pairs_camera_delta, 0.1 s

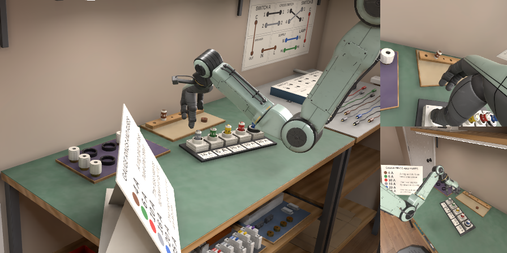R -2 -27 1662, -7 92 39, -18 -39 90, 55, tips 20 19 149, 31 93 150, 8 94 150, -13 49 80. Base. Camera 723, 8 -92 -38

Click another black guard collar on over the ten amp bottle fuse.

position x=-48 y=+6 z=-25 rotation rx=-0.2 ry=+0.7 rz=+1.1 thumb thumb_x=-1 thumb_y=-1 thumb_z=-1 index index_x=+0 index_y=+0 index_z=+0 middle middle_x=+0 middle_y=+1 middle_z=+0 ring ring_x=+0 ring_y=+0 ring_z=+0 | base forward=+0 left=+0 turn_left=+0.0
